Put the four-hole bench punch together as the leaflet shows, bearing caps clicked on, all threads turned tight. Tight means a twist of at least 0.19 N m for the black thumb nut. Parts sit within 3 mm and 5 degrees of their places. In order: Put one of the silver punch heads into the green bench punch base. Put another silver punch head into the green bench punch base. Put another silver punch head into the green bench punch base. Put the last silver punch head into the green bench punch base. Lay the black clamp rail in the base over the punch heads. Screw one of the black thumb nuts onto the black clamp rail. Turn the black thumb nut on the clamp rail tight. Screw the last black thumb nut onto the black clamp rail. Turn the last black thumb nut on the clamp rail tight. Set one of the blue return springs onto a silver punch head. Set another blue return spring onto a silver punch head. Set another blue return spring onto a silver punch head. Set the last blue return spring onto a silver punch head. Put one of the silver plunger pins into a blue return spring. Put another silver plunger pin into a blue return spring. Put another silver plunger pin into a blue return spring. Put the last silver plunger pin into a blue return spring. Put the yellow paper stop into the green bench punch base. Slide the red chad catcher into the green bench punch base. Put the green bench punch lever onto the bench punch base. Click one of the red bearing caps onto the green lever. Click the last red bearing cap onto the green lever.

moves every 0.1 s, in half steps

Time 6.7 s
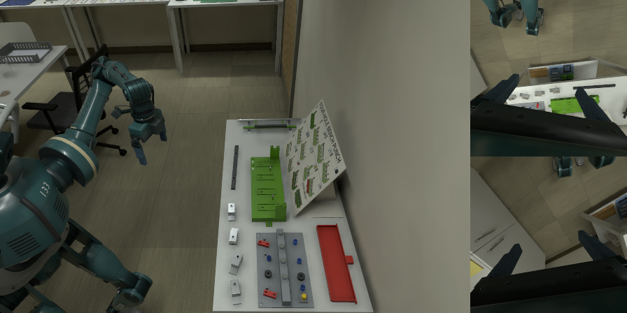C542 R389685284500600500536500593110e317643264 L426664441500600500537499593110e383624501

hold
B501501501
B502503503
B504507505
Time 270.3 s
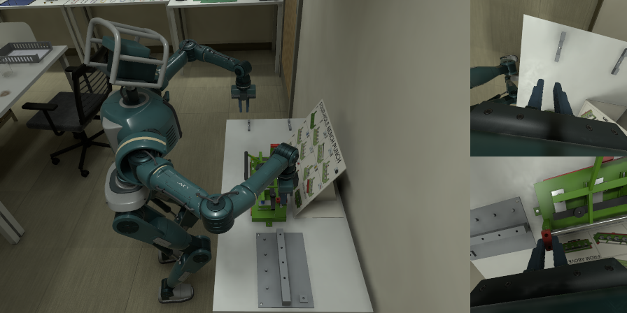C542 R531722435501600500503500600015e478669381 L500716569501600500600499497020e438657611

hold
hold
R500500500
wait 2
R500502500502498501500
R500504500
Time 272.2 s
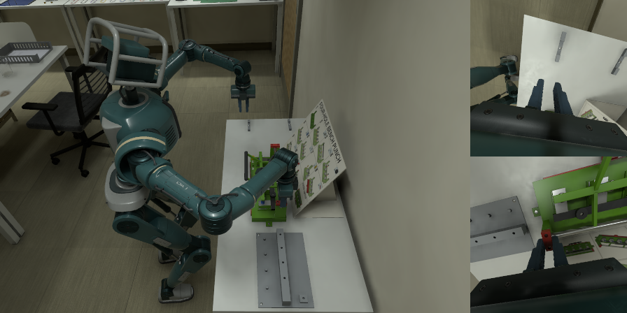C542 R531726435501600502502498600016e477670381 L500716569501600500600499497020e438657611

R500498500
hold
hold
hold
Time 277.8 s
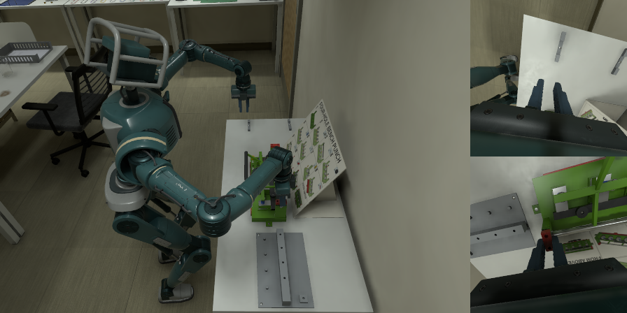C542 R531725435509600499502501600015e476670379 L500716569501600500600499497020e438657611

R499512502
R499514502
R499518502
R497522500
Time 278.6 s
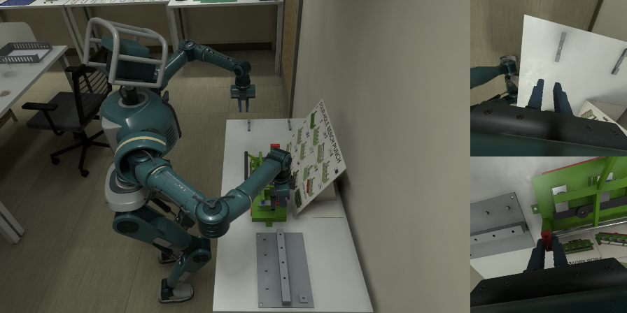C542 R531726435510599500502500600015e476671379 L499716569501600500600499497020e438657611

hold
hold
hold
hold
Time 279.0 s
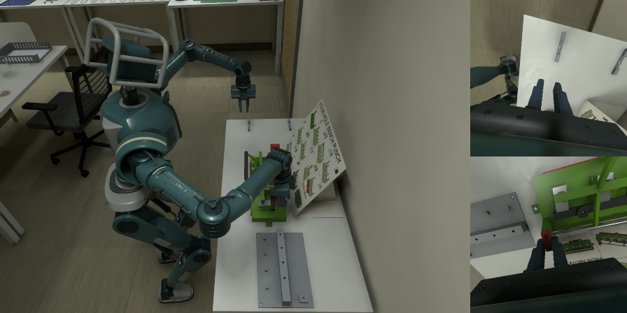C542 R531726435510600499502501600015e476671379 L500716569501600500600499497020e438657611

hold
R497498500500498503500
R497496500
R499494502499500502500
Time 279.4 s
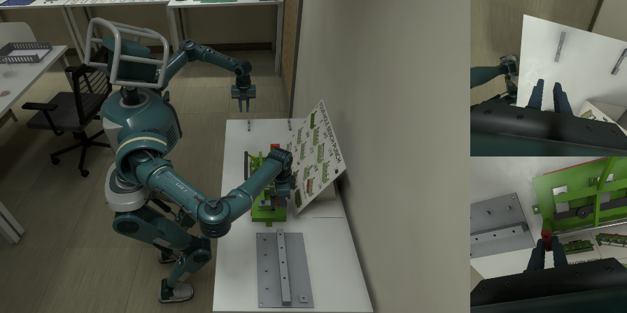C542 R531725435509600499501501600015e476670379 L500716569501600500600499497020e438657611

hold
hold
hold
R500488500
R498478499
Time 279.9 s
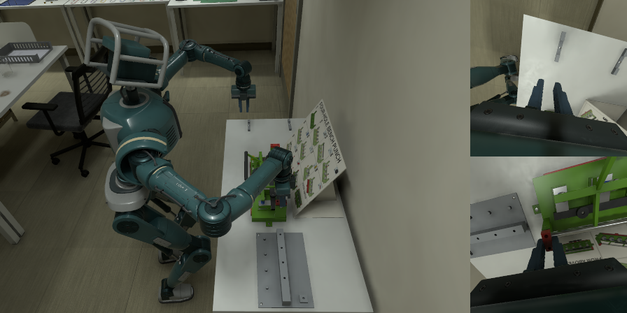C542 R531724435508600498501501600015e476670379 L500716569501600500600499497020e438657611

R497482500
R500494500
hold
hold
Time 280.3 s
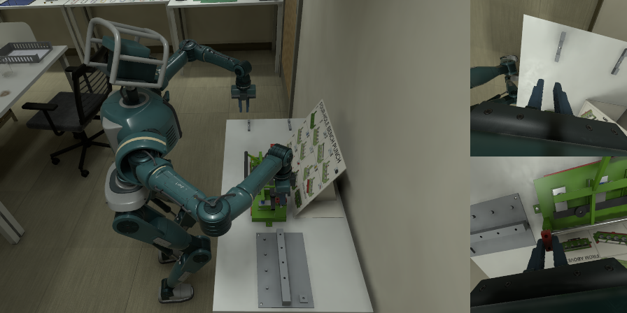C542 R530722435508600499501501600015e476669379 L500716569501600500600499497020e438657611

hold
R501502498
R503504500502500501500
R503508500
R503508500
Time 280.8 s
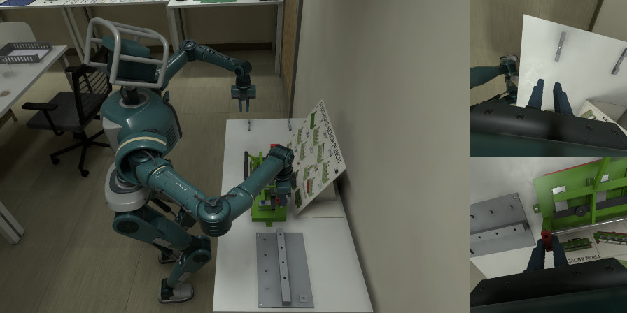C542 R531723435508600499501501600015e476670379 L500716569501600500600499497020e438657611

R501510498
R500510500
R500510500
R500508500
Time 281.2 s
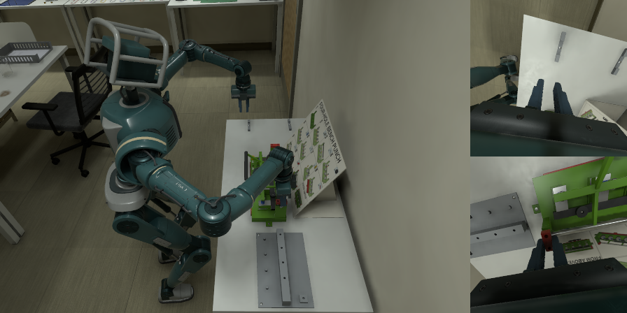C542 R531724435508600499501501600015e476670379 L500716569501600500600499497020e438657611

R500508500
R500500500
hold
hold
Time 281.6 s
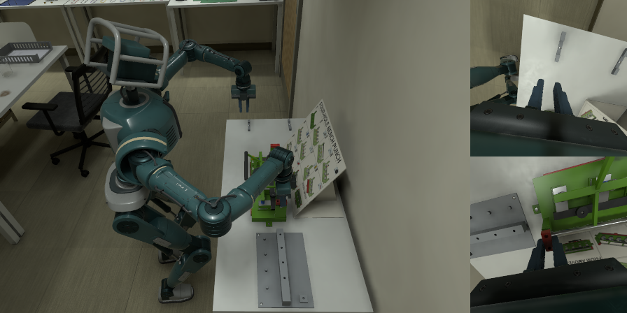C542 R531725435508600499501501600015e476670379 L500716569501600500600499497020e438657611

hold
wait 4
R498500499
hold
R500504500
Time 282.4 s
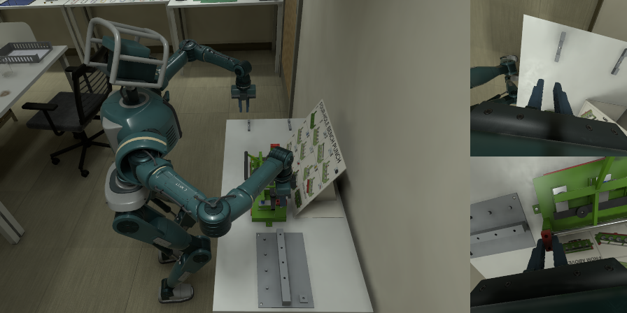C542 R531724435508600499501501600015e476670379 L500716569501600500600499497020e438657611

R500506500
hold
hold
hold
R500500500500502500510
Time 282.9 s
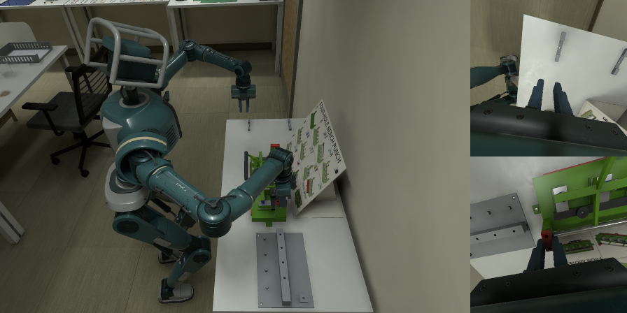C542 R531725435508600499502501600015e476670379 L500716569501600500600499497020e438657611

R500500500498502499509
hold
hold
R499494502500498503500
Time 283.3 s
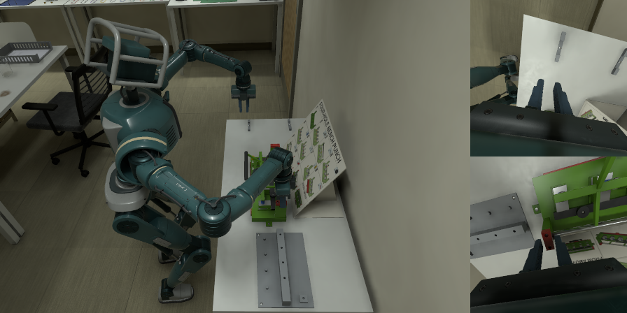C542 R531725435508600499502501600024e476670379 L500716569501600500600499497020e438657611

R496482502502498507500
R494480500502500510500
R494486500502500510500
R496494502501500508500
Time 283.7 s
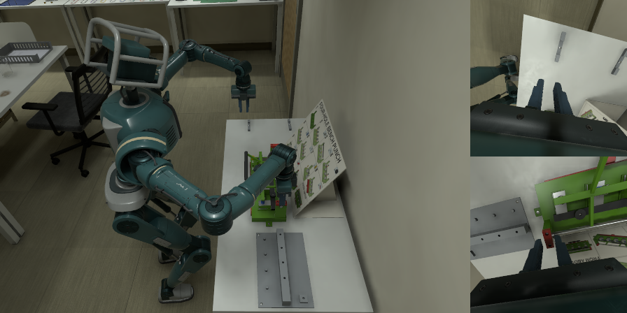C542 R530722435501600500501500600024e477669380 L500716569501600500600499497020e438657611

hold
hold
hold
R500500500500500500476
hold
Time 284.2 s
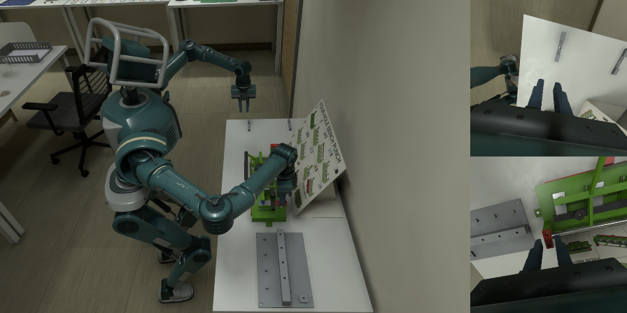C542 R530722436500600500502500600021e477669381 L500716569501600500600499497020e438657611

hold
hold
hold
hold
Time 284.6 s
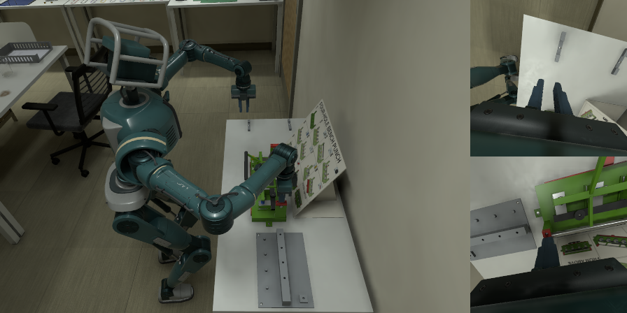C542 R530722436500600500502500600000e477669381 L500716569501600500600499497020e438657611

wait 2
R501502498
R501506498503500500500
R500510497
R498510499
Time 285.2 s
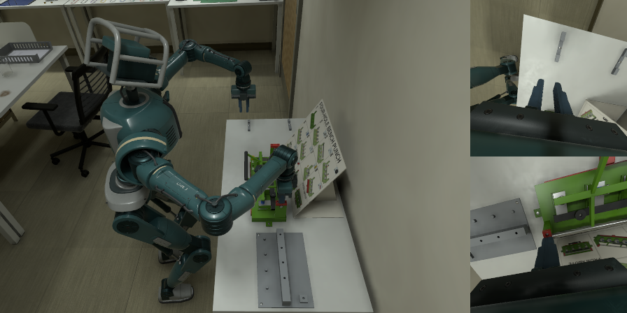C542 R530723435500600501502499600000e477670380 L500716569501600500600499497020e438657611

R500510500
R500510500
R500514500
R500518500
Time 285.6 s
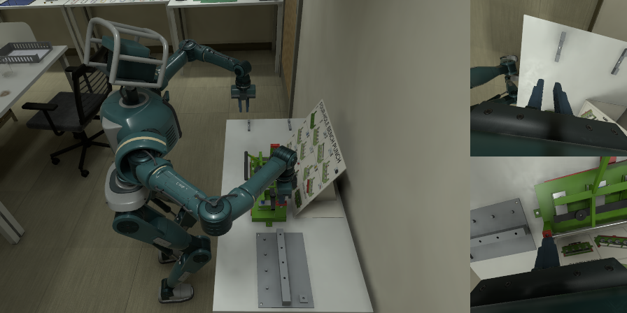C542 R530724435501600501502499600000e477670380 L500716569501600500600499497020e438657611

R500522500
R500526500
R500530500
R500536500
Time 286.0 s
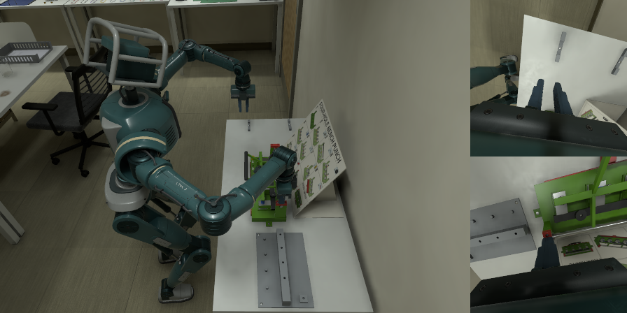C542 R530724435501600501502499600000e477670380 L499716569501600500600499497020e438657611

R503502500
hold
hold
R497502500
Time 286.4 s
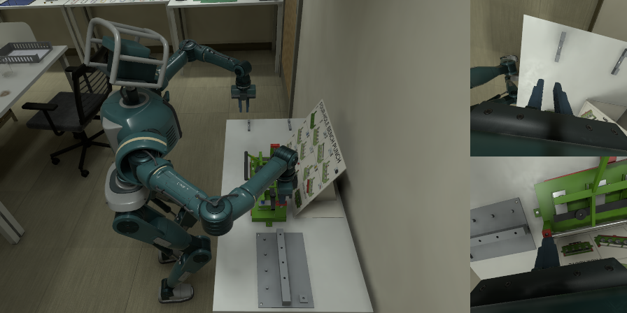C542 R530723435500600501502499600000e477671380 L500716569501600500600499497020e438657611

hold
hold
R496500502499500502500
R494498500499500502525
hold
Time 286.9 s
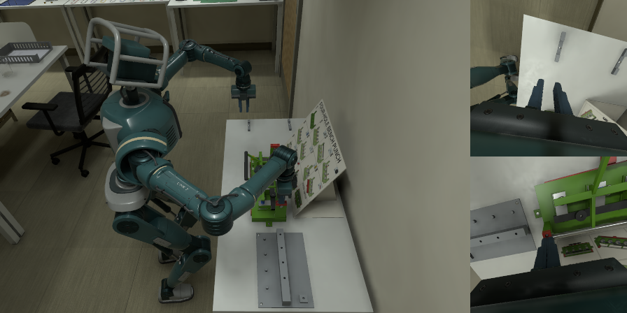C542 R529723435500600500501500600004e477670380 L500716569501600500600499497020e438657611

R500498500
hold
hold
hold
hold
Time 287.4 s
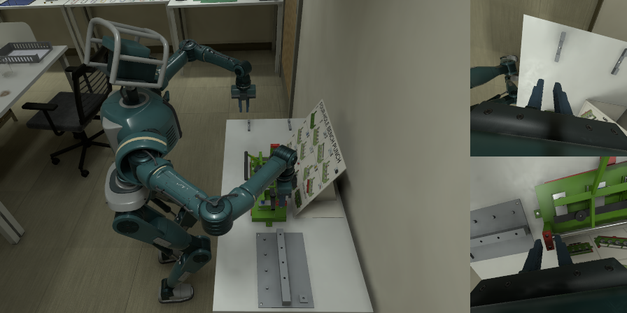C542 R529723435500600500502500600025e477670380 L500716569501600500600499497020e438657611

R500504500
R500508500
R500512500
R500510500
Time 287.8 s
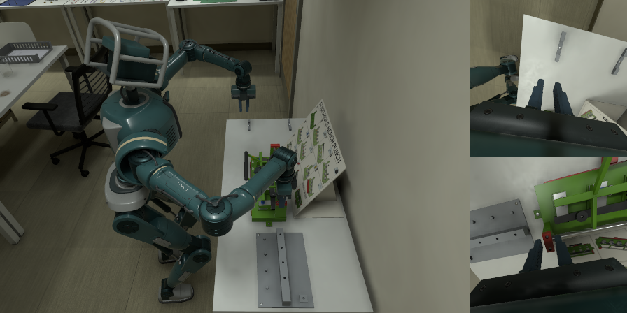C542 R529725435500600500502500600025e477671380 L500716569501600500600499497020e438657611

R500506500
hold
hold
R500500500500500500484
hold
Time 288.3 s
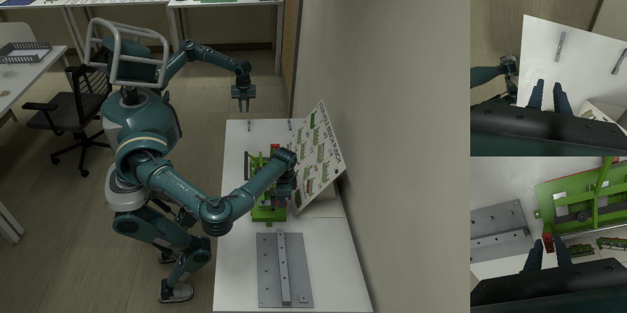C542 R529725435500600500502500600019e477671380 L500716569501600500600499497020e438657611

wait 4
R500498500
R500494500
hold
hold
R500500500
hold
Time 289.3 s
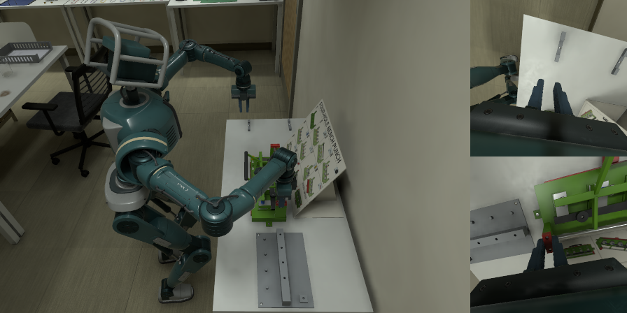C542 R529725435500600500502500600015e477671380 L500716569501600500600499497020e438657611

hold
hold
R500500500500500500510
R500500500500500500509
hold
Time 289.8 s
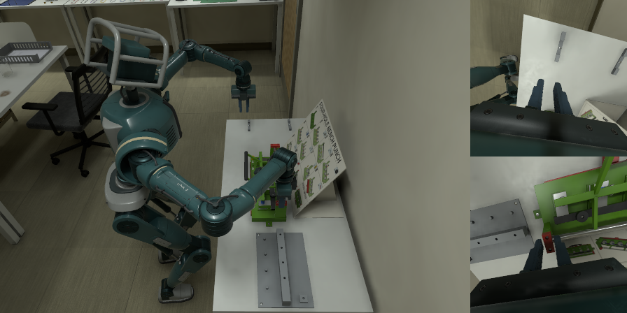C542 R529725435500600501502499600024e477671380 L500716569501600500600499497020e438657611

hold
R500498500
R500484500
R498466499
R484452475
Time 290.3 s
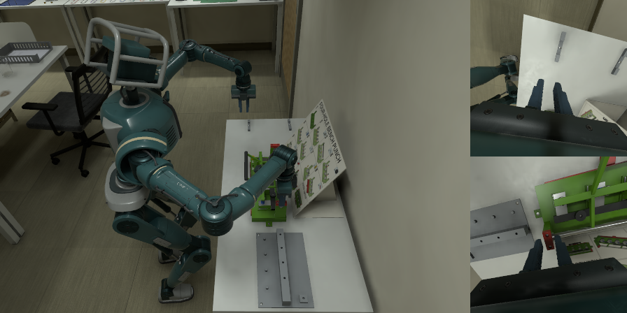C542 R529722435500600501502499600024e477670380 L500716569501600500600499497020e438657611

R467450444
R455452423
R451458414
R449462413
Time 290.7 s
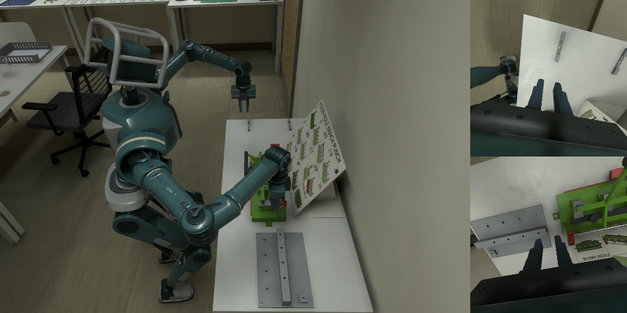C542 R521711420500600501502499600024e465667369 L500716569501600500600499497020e438657611

R449464413
R459472432
R472480454498500499500
R484488473
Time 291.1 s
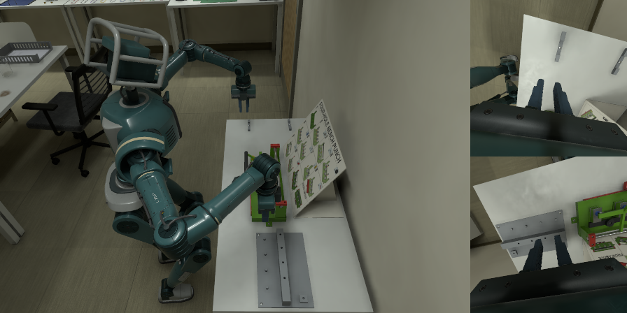C542 R512705405501600500502500600024e451667362 L500716569501600500600499497020e438657611

R493494486
R498498493
hold
R500500500
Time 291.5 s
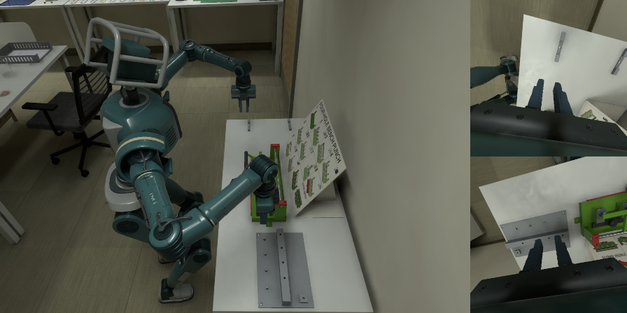C542 R511704403501600500502500600024e450667361 L500716569501600500600499497020e438657611

hold
hold
hold
hold
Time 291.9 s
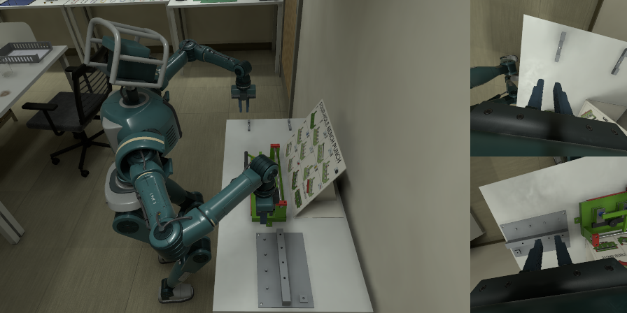C542 R511704403501600500502500600024e450667361 L500716569501600500600499497020e438657611

hold
hold
hold
hold
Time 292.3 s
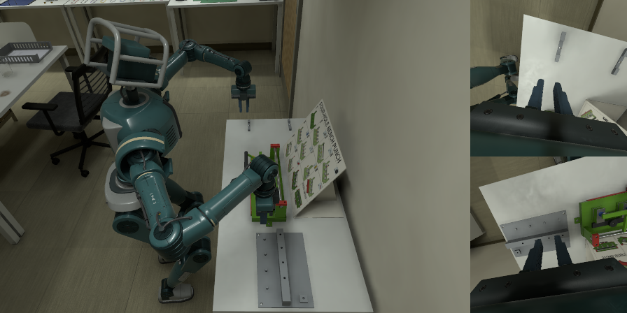C542 R511704403501600500502500600024e450667361 L500716569501600500600499497020e438657611

done
